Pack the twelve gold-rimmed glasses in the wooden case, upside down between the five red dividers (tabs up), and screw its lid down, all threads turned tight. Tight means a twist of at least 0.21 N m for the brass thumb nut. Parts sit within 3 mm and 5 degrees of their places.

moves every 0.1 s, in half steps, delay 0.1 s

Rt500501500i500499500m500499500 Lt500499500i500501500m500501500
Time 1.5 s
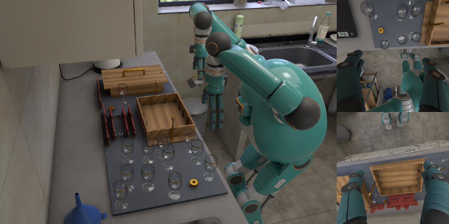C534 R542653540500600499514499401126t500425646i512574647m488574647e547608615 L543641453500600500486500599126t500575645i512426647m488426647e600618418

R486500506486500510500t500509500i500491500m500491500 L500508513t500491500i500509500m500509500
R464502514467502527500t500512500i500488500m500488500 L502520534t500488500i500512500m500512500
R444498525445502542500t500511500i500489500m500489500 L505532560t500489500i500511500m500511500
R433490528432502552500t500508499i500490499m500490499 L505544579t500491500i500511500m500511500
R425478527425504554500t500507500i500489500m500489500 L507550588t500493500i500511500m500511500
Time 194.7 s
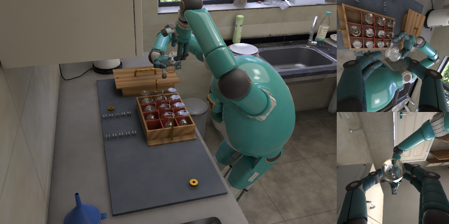C534 R512642538531474408595500532040t500472645i512528647m488528646e514650664 L517618524484587548472450582048t500533645i512468646m488468647e556609442

L495530517t500496500i500503500m500503500
L495524515t500499500i500500501m500501500
L500514508t500496500i500503500m500503500
L501506502t500501500i500500501m500500499
Li500500499m500499500
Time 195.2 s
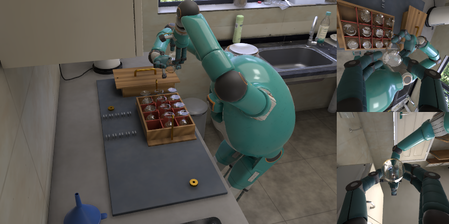C534 R512642539531474408595500532040t500472645i512528647m488528646e514650664 L516624528486586549472449582044t500531645i512469647m488470647e554611442

Lt500496500i500504500m500504500
Li500506499
L500500500500502500500t500495500i500505500
Lt500501500i500499500m500501500
Lt500496499i500502500m500502500
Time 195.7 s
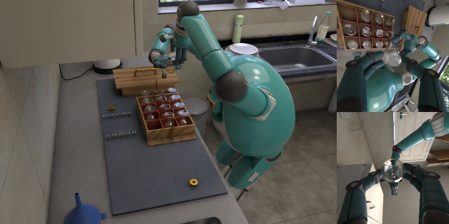C534 R512642539531474408595500532040t500472645i512528646m488528646e514650664 L516624528486586549472449582039t500529646i512472647m488473647e554611441

Li500503499m500502499
Lt500495498
Lt500495499i500504499m500503499
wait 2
Rt500505499i500496499m500496499
Rt500500501i500499500m500499500
Rt500498500i500502500m500502500
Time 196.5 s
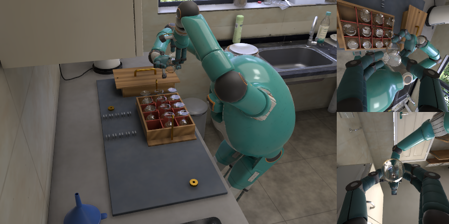C534 R512642538531474408595500532040t500471645i512528647m488529646e514650664 L516624528486586549473449582038t500528645i512472647m488473646e554611441

Rt500497500i500503500m500503500
Rt500497499i500504500m500504500
Rt500495500i500505500m500505500
hold
Ri500503500
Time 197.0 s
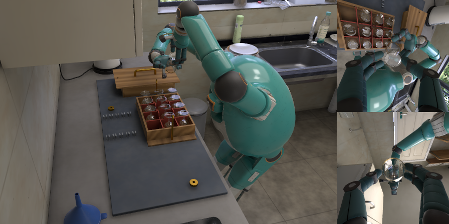C534 R512642538531474408595500532050t500466645i512533647m488533646e514650664 L516624528486586549473449582038t500528645i512472647m488473646e554611441

hold
Rt500499500
R496498513t500496500i500504500m500504500
R488498538
R478498564507502512500t500505500i500495500m500492500 L500498500
R472500579521504534500t500506500i500496500m500496500
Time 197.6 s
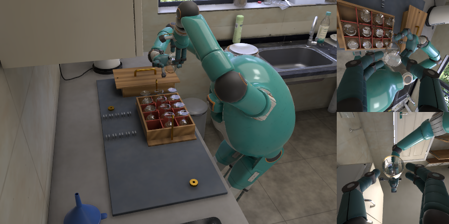C534 R510642544531475408595501532059t500462646i512537647m488537646e521647668 L516624528486586549473449582038t500528645i512472647m488473646e554611441

R471504583534506552500t500504499i500497500m500497500
R470510577545506566500t500503500i500497500m500498500 L500500500
R472512571549508571500t500505500i500495500m500495500
R472514571549510573500m500495500
R473514569549508573500t500505500i500495500m500495500 L497504497498504501500
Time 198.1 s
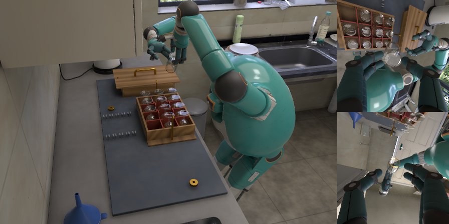C534 R503645563527519406588535533046t500469645i512531647m488531646e535638675 L516624528486586549473449582038t500528645i512472647m488473646e554611441

R475514570551508574500t500501500i500499500m500499500 L491510489493510502500e498502501
R472520571552498568500t500505499i500496499m500497499 L483520480487518502500e492504506
R469528574555478559500t500501500i500497500m500498500 L477526474483526501500e483508509
R462534576559460545500t500504499 L472532468480532502500
R460536576562448531500t500499500 L469534465478534504500
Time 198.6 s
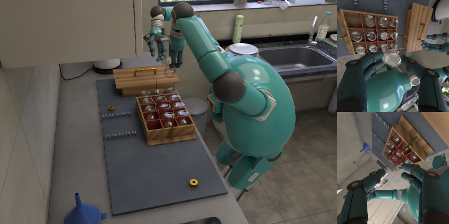C534 R494651583500568427553562558035t500475645i512526646m488526646e543636677 L513628524491590543484456588038t500528645i512472647m488473646e552612443

R463540574564442522500 L469536465478534504500
R465542573565440520500e429500464 L473534467478534504500
R468544570563442519500e449498470 L473534467478534504500
R471546567559444518500 L473534467476536503500
R476548551546456514500 L471536466476534503500
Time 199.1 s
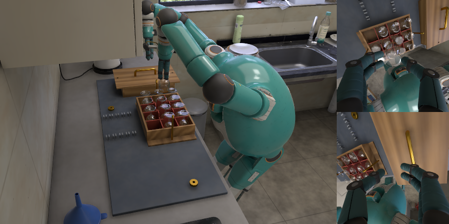C534 R484662604505597477500523597034t500474645i512525647m488525646e527636669 L505637515499597526515474595038t500528645i512472647m488473646e545616446

R487546528527474508500 L472534468478534504500e493498510
R497534510511488503500 L474538467478534504500e500492508
R501516502 L476538468480534504500e502490507
R500504500 L478546475482526503500e502498501
L486556483489516503500e499510491
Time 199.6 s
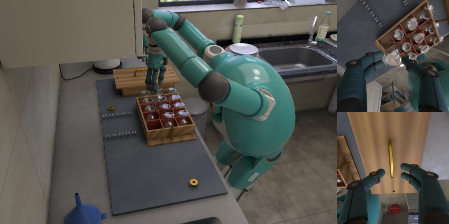C534 R481671612500600500477500597034t500474645i512525647m488525646e524638668 L498648505501600506546495589038t500528645i512472647m488473646e543616448

L492558491495508503500e495518488
L497548497498504501500
L500530500
hold
hold
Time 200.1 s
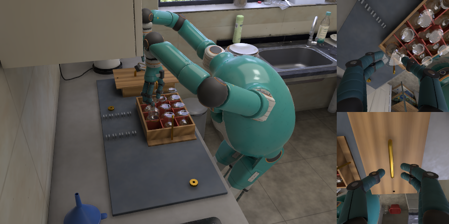C534 R481671612500600500477500597034t500474645i512525647m488525646e524638668 L496660503500600500553500585038t500528645i512472647m488473646e542619446

hold
hold
L501512498
L501526498499500502500
L501542498
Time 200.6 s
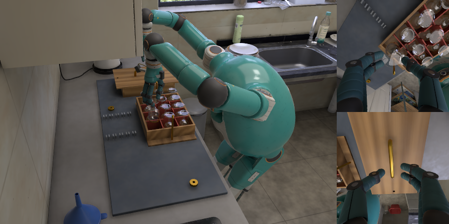C534 R481671612500600500477500597034t500474645i512525647m488525646e524638668 L496661503500600500553500585038t500528645i512472647m488473646e542620446

L502550501
L500554500
L500552500
L500542500
L500530500e499506496
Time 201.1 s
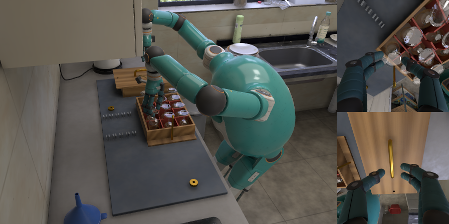C534 R481671612500600500477500597034t500474645i512525647m488525646e524638668 L496674503499600499553501585038t500528645i512472647m488473646e541625443

L500516500
hold
hold
hold
hold
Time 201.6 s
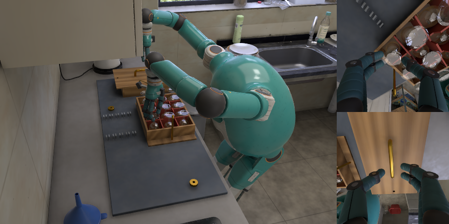C534 R481671612500600500477500597034t500474645i512525647m488525646e524637668 L496679503499600499553501585038t500528645i512472647m488473646e541626442

hold
L500502500
L500506500
L500510500499500502500
L500510500t500497500i500503500m500502500
Lt500499500i500501500m500501500
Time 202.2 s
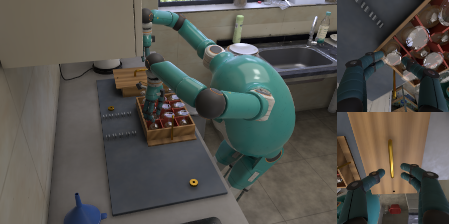C534 R481671612500600500477500597034t500474645i512525647m488525646e524637668 L496680503498600499553501585038t500528645i512472647m488473646e541627442

Lt500501500i500499500m500499500
Lt500502500i500498500m500498500
Lt500503500i500496500m500496500
Lt500503500i500497500
Li500498500m500498500
hold
L500498500
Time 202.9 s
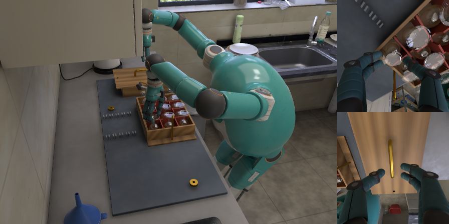C534 R481671612500600500477500597034t500474645i512525647m488525646e524637668 L496681503498600499553502585046t500532646i512468647m488469646e541627442

L500482500
L500462500
L499438502
L503426497500496500500t500497500i500504500m500503500
L514438473500478500500t500496499i500503499
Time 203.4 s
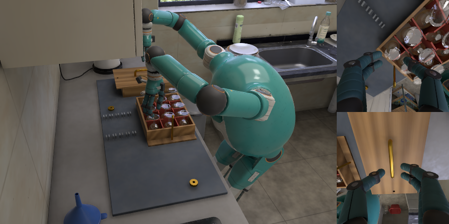C534 R481671612500600500477500597034t500474645i512525647m488525646e524637668 L496671503498600499553502585046t500532646i512469647m488469646e541624443

L527464446501458498500t500497500i500503500e545482468
L538488422501442498500t500497500i500502500m500502500e562492448
L546500412501434498500t500500501i500501500m500501500e571504438
L548506406501430498500t500501500e577508438
L548508406501428498500t500501500
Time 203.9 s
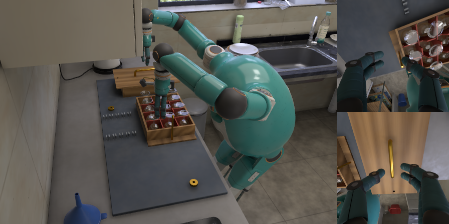C534 R481671612500600500477500597034t500474645i512525647m488525646e524638668 L505664485499600500509500600039t500528646i512472646m488472646e554621434

L548506406500428500500
L549508406500428500500
L548508406500428500500
L547508408501428498500
L547508408501428498500
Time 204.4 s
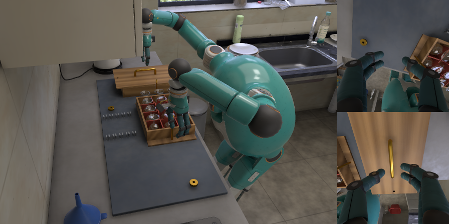C534 R481671612500600500477500597034t500474645i512525647m488525646e524637668 L518666459500600500445500583040t500529646i512472646m488472646e576626420

L549508408498428499500
L547512408498430499500
L545520415498434499500
L531544440498454499500
L516568469500476500500
